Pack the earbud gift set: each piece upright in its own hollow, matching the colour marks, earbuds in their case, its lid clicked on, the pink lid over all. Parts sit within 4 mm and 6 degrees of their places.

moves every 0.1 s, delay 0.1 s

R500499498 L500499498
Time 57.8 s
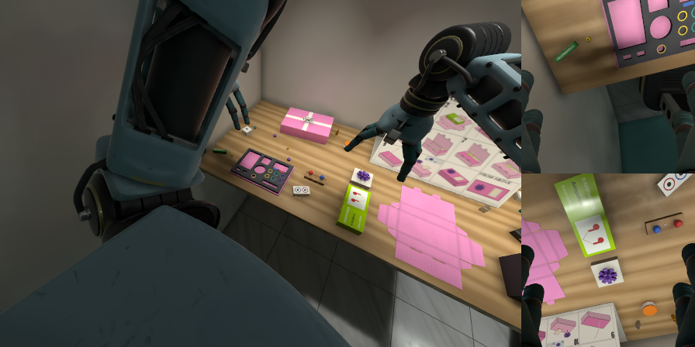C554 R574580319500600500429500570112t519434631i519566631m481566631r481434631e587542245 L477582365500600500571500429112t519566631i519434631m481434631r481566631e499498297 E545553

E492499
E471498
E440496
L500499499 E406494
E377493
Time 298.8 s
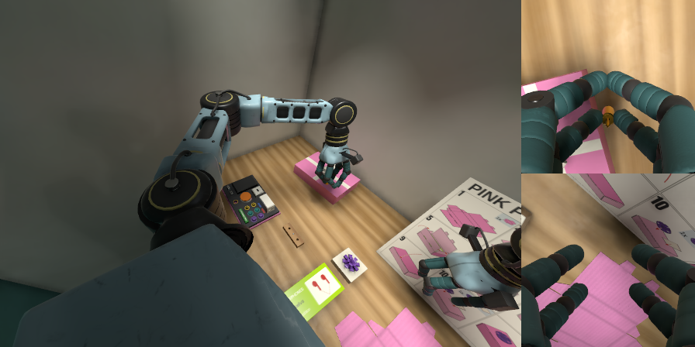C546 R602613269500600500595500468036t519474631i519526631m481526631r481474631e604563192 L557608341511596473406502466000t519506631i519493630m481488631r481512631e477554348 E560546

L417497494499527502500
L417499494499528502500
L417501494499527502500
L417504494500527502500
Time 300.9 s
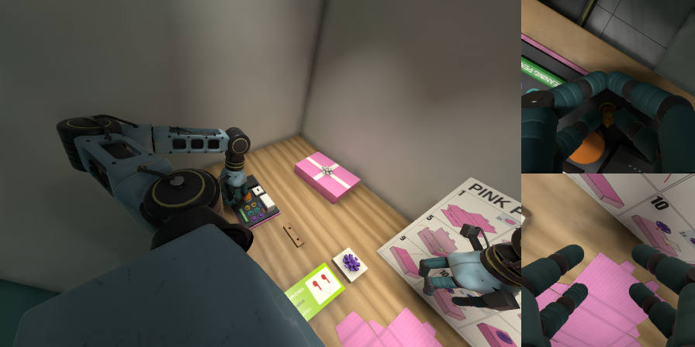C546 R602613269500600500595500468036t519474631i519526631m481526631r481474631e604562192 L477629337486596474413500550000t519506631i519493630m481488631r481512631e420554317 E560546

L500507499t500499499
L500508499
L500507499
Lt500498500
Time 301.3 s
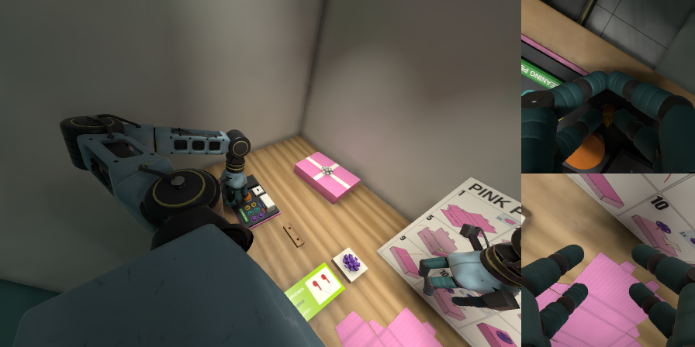C546 R602613269500600500595500468036t519474631i519526631m481526631r481474631e604562192 L477631337486595474413500549000t519506630i519493630m481488631r481512631e420554318 E560546

hold
Lt500498499
hold
Lt500498499
hold
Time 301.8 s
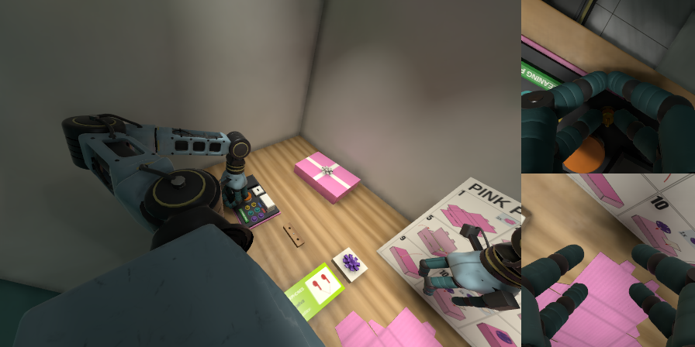C546 R602613269500600500595500468036t519474631i519526631m481526631r481474631e604562192 L477632337486596474413500549000t519506630i519493630m481488631r481512631e420554318 E560546

Lt500501500i500500499m500503499r500496499
Lt500506500i500495500m500499499r500501499
Lt500510501i500492501m500496500r500504500
Li500492501m500496500r500504500
Lm500496500r500504500
Lt500502500
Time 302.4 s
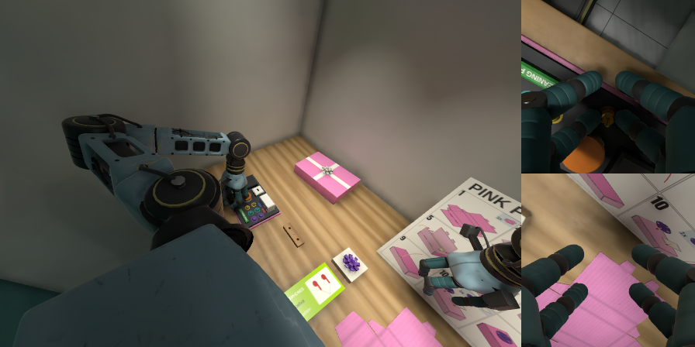C546 R602613269500600500595500468036t519474631i519526631m481526631r481474631e604562192 L477632337486596474413500549012t519514631i519486631m481486631r481514631e420554318 E560546

Lr500503500
L499499498m500498500
L499494498
L499489498m500500501r500500501
L500482499m500501500r500499500
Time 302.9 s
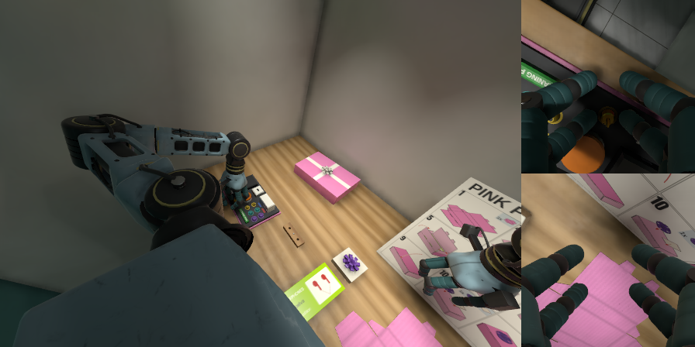C546 R602613269500600500595500468036t519474631i519526631m481526631r481474631e604562192 L477632336486596474413500549016t519516631i519484631m481482631r481518631e420554318 E560546

L500479499
L500480499m500501500
L500484499r500499500e497503497
hold
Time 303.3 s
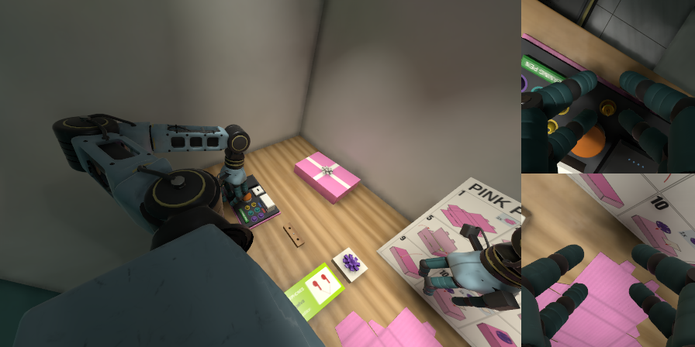C546 R602613269500600500595500468036t519474631i519526631m481526631r481474631e604562192 L477626337486596474413500549016t519516631i519484631m481483631r481517631e419553316 E560546

L500495499
hold
hold
hold
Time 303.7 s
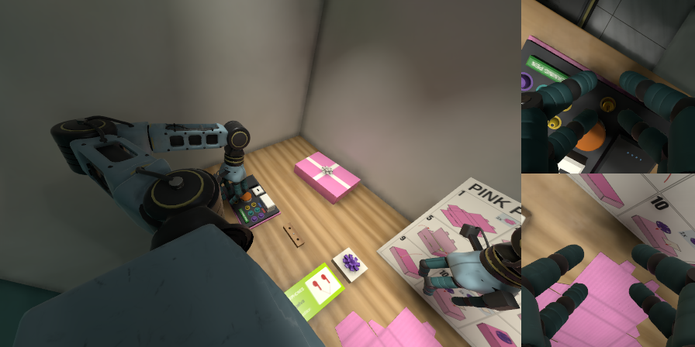C546 R602613269500600500595500468036t519474631i519526631m481526631r481474631e604562192 L477623337486596474413500549016t519516631i519484631m481483631r481516631e419554315 E560546

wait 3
L500500499
hold
hold
L502494500t500512500i500488500m500489500r500512500
L507488501501501499500t500516500i500484500m500485500r500516500
L521482506502503499500m500486500
L536481512502504498500
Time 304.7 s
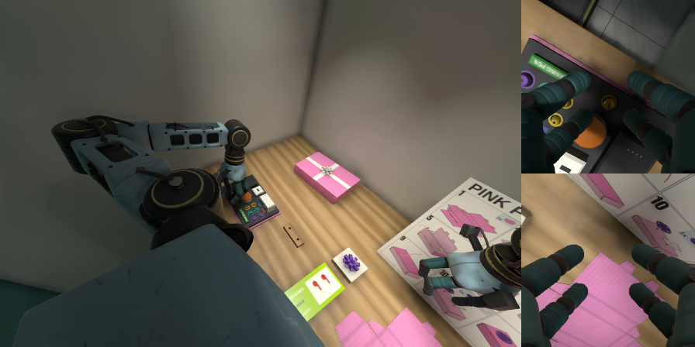C546 R602613269500600500595500468036t519474631i519526631m481526631r481474631e604562192 L478622337486596474413501550034t519526631i519476631m481476631r481524631e419554316 E560546

L552484518503506498500r500503500
L562489522504507497500
L568494523505509496500
L569497524506509496500
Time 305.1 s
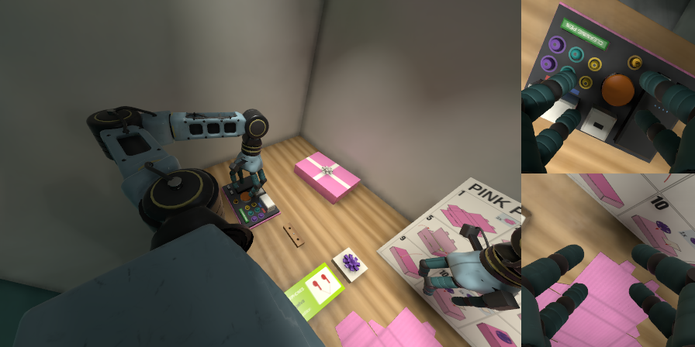C546 R602613269500600500595500468036t519474631i519526631m481526631r481474631e604562192 L493617343486597478417500555048t519532631i519468631m481468631r481532631e429555328 E560546

L569498524507510495500
L569499524507510494500
L569499524507511494500
L569499524507511494500e559499519
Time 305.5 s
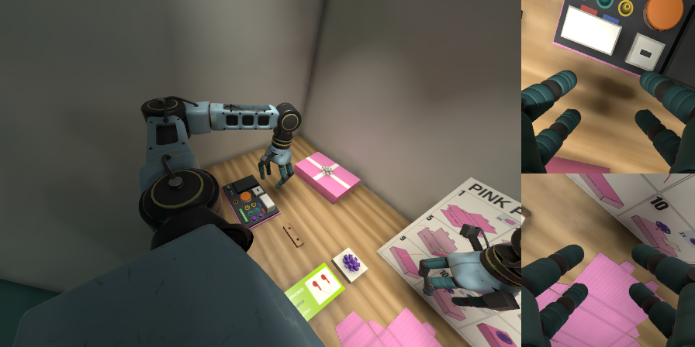C546 R602613269500600500595500468036t519474631i519526631m481526631r481474631e604562192 L516616352488598486423500564048t519532631i519468631m481468631r481532631e449555342 E560546

L568499524507511494500e560499514
L568499525506510493500e561498509
L568499525506509494500e562499504
L568499525506508494500e564499499
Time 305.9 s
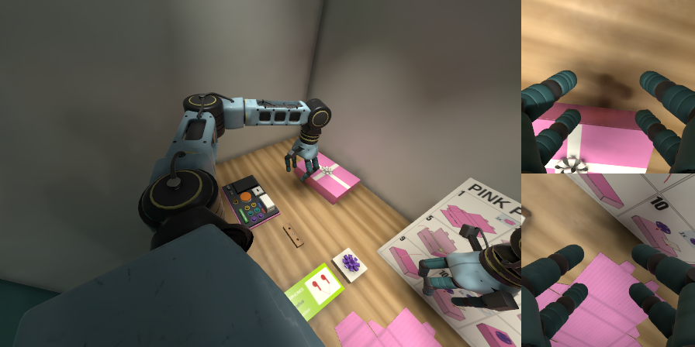C546 R602613269500600500595500468036t519474631i519526631m481526631r481474631e604562192 L540616361493600493432500574048t519532631i519468631m481468631r481532631e470555347 E560546

L564499523505508495500
L557499521505506495500
L542499515504504496500
L528500510503502497500
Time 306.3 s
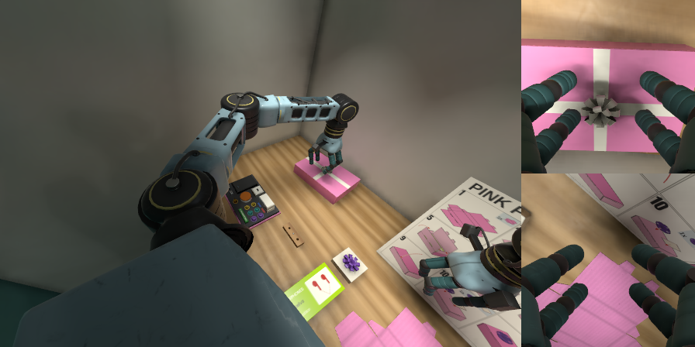C546 R601613269500600500595500468036t519474631i519526631m481526631r481474631e604562192 L562615370498600498439500580048t519532631i519468631m481468631r481532631e491555346 E560546

L514500505
hold
L501499501
hold
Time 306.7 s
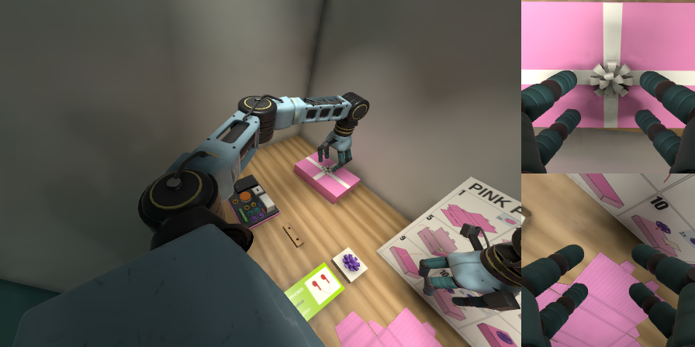C546 R601613269500600500595500468036t519474631i519526631m481526631r481474631e604562192 L570616373500600499441500581048t519532631i519468631m481468631r481532631e499555344 E560546

hold
L498505500
L498513500
L497520500
